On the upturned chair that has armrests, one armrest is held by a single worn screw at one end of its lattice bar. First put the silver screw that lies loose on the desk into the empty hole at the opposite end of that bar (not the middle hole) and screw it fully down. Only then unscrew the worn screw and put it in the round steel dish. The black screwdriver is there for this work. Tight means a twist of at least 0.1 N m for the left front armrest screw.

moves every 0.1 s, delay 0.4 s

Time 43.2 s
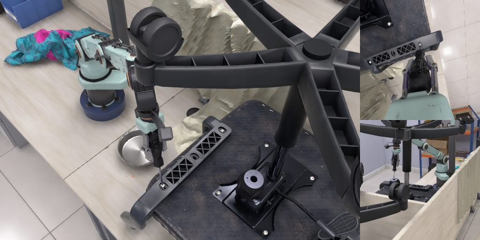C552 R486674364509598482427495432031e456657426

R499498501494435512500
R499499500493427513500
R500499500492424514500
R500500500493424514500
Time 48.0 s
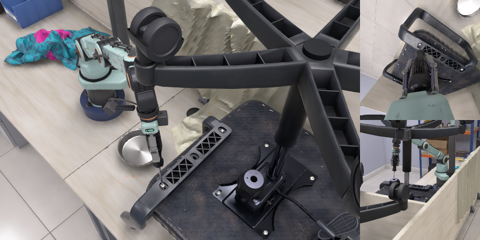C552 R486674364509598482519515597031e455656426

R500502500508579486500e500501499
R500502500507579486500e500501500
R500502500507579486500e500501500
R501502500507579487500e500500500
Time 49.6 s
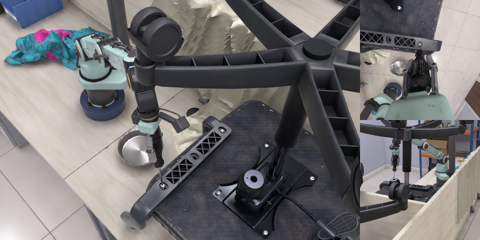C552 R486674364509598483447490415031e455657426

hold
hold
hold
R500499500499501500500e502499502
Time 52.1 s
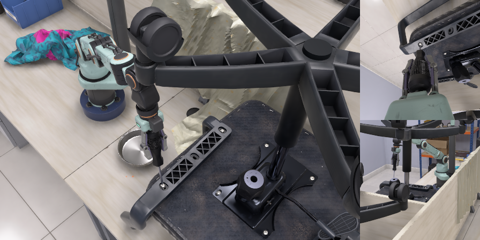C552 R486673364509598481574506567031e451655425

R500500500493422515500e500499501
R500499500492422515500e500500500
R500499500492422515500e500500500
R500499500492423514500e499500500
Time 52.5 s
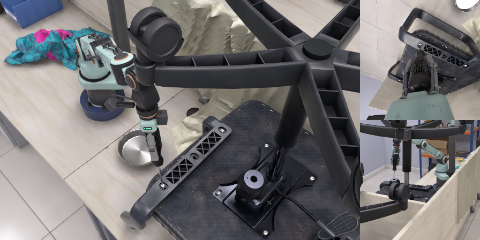C552 R486673364510598482486519597031e452655425

R500500500493423514500e499500500
R500500500493427513500e500502498
R500500500495446510500e500503498
hold
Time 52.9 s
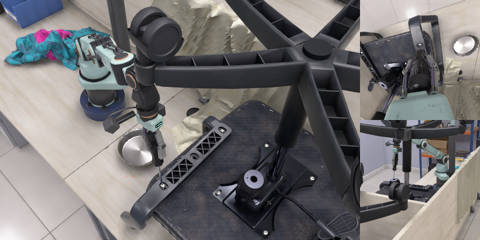C552 R486673364509598481421519559031e452655425

hold
hold
hold
hold
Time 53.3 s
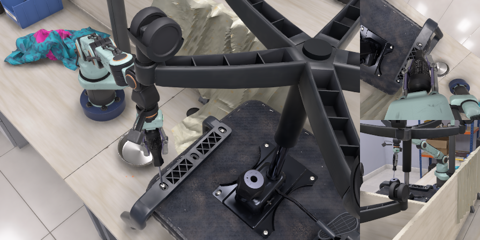C552 R486673364509598481401507487031e451656425

R500503500501499500500
R501506499502499501500
Re502504498
R501504500501504500500
R500502500503524496500
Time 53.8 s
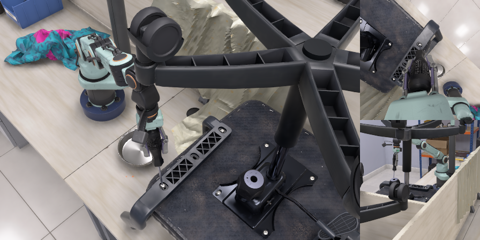C552 R486673364509598481402506483031e451656425

R500502500505547492500
R500502500507565489500
R500503500507574488500
R500503500508577488500
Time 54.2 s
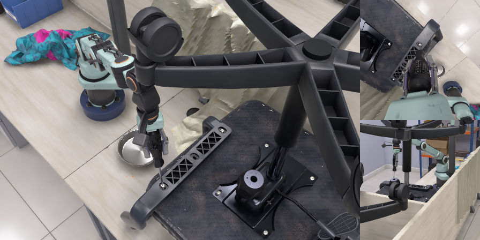C552 R486674364509598483401507485031e452657424

R500503500508578487500
R500503500508579487500
R500503501508579487500e506505500
R501503501508579487500e503503500
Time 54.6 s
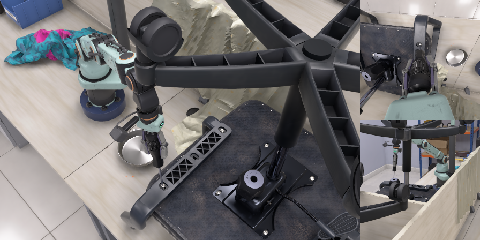C552 R486674364509598483421518559031e453654427

R501503501508579487500e501501500
R500503500508579487500e500501500
R500503500508578487500e500500499
R500503500508578487500e499500499
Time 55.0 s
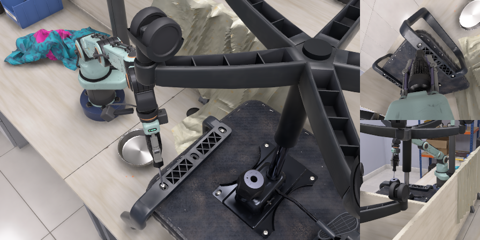C552 R486674364509598483486519597031e455656427

R500503500508579487500e500501499
R500503500508579486500e500501499
R500503500508579486500e501502499
R500503500508579486500e501501500
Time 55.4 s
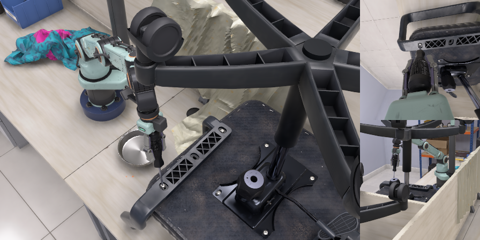C552 R486674364509598482574505567031e455656427

R501503500508579487500e501501499
R501503500508579487500e500500500
R501503500508578486500e500501500
R500503500508579486500e500501500
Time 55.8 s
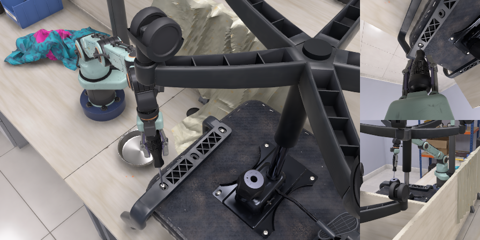C552 R486674364509598482598489486031e456656427

R500503500508579486500e500501500
R501503500508579487500e500501499
R501503500508578487500e500501500
R500503500508578487500e501502499
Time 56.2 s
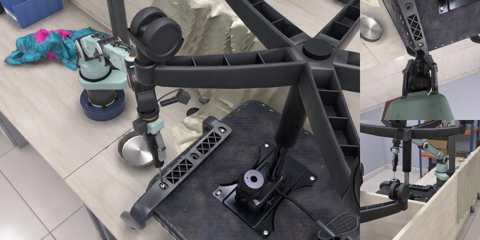C552 R486674364509598483551481416031e456656427

R500503500507575487500e502502499
R500503500506555491500e502502499
R500503500503532495500e501502499
Re500501499
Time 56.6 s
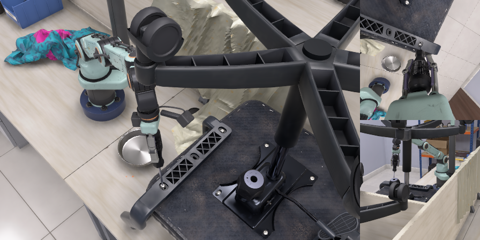C552 R486674364509598483478485404031e456656427

hold
R500503500501502500500
hold
R500501500
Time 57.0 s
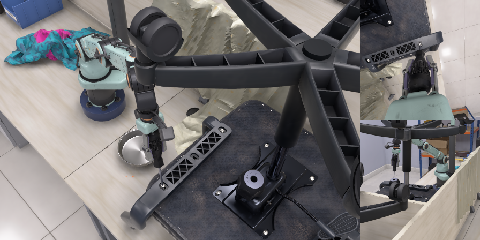C552 R486674364509598483428495431031e456657427

R500498501500499500500
R499496501498486502500
R499496501496464506500
R499497501494443510500
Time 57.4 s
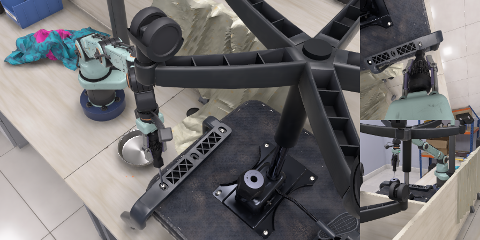C552 R486674364509598483427495432031e456657426

R500498500493430512500
R500499500493425513500
R500499500492424513500
R500500500492423513500e493506491
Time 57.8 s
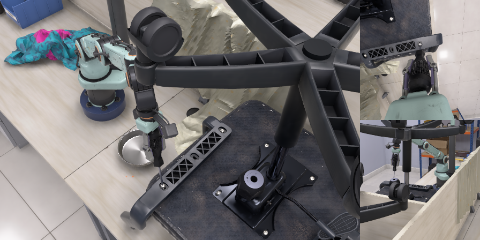C552 R485674364509598482451489414031e455655427

R500500501493423514500e496508491
R499500500493423514500e499507493
R499500500493424514500e500504497
R500500500493423514500e500500500
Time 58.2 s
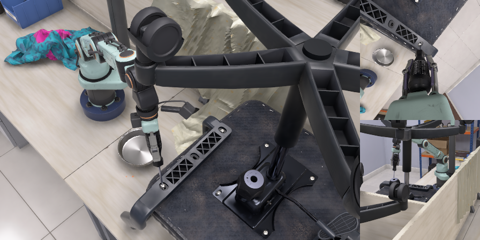C552 R486673364509598482523480405031e452654427

R500500500493423514500e500500500
R500500500493423514500e500500500
R500499500492423514500e500500500
R500499500492423514500e499500499
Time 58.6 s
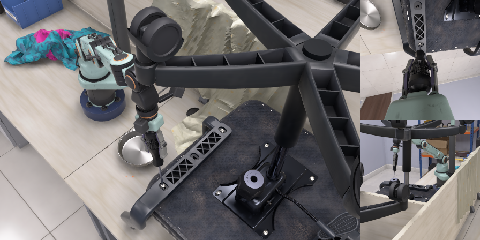C552 R486673364510598482593485467031e451655425

R500500500492423514500e499500499
R500500500493423514500e500500500
R500500500493423514500e500500500
R500500501493422514500e500500500
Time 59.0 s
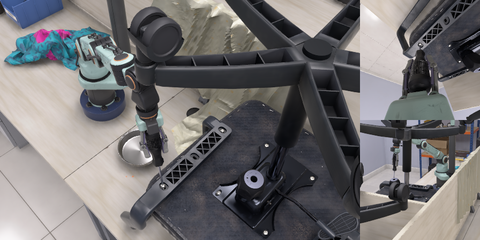C552 R486673364510598482587501550031e451655425

R500500500492422514500e500500500
R500500500492422514500e500501499
R500499500492423514500e500500500
R500499500492423514500e500500500
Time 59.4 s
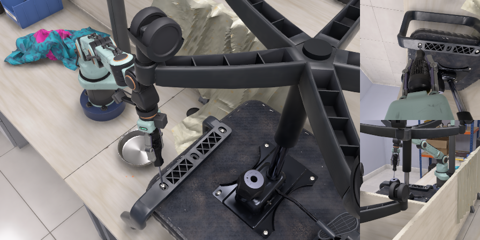C552 R486673364510598482518516597031e451655425

R500499500492423514500e500499501
R500500500492423514500e500499501
R500500500492423514500e500500500
R500500500494435512500e501502499
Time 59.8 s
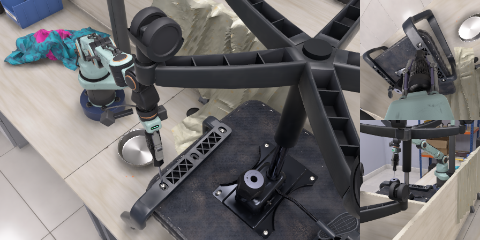C552 R486673364510598482436520574031e451656425

R500500500496458508500
hold
hold
hold
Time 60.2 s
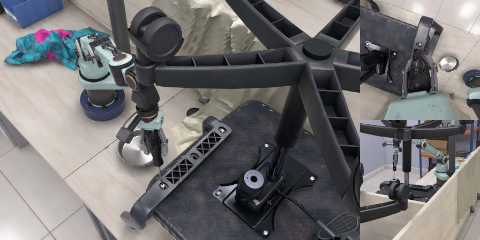C552 R486673364510598482401510501031e451656425

R500499500500499500500
hold
hold
hold
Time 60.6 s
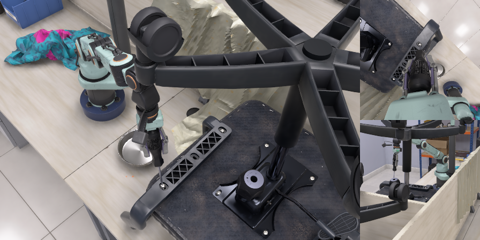C552 R486674364509598482402506483031e451656425

R500503500501500501500
R500506499
R500506499
R500504499501505500500
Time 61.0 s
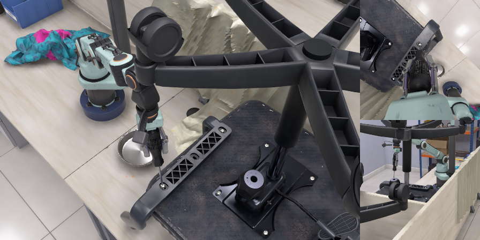C552 R486673364510598482402506483031e452656425

R500503500503525497500
R500503500505548493500
R500503500507565490500
R500503500507574488500
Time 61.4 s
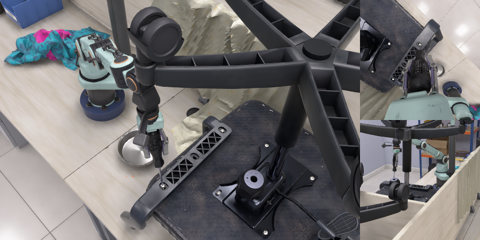C552 R486674364509598483402507483031e452656425

R500503500508577487500
R499503500508578487500
R500503500508579487500
R500503500508579487500e508508498
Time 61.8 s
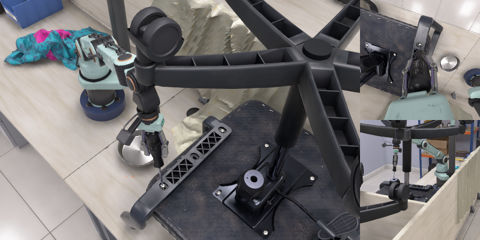C552 R486674364509598483406514532031e452655426

R500503501508579488500e505505499
R500503501508579488500e502501500
R500503500508579487500e501501500
R500503500508579487500e501501500
